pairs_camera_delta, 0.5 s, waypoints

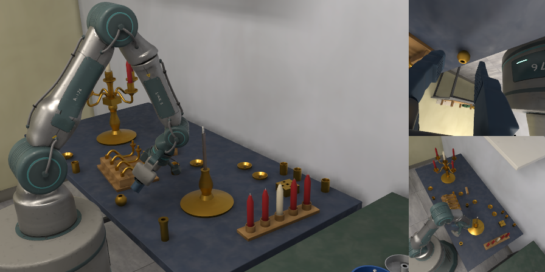R -216 164 1559, -54 71 45, -28 35 -89, 56. Base. Camera 841, -5 -92 -39

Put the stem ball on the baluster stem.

position x=-37 y=+14 z=+39 rotation rx=+0.4 ry=-10.6 rz=-3.2 | base forward=+0 left=+0 turn_left=+0.0
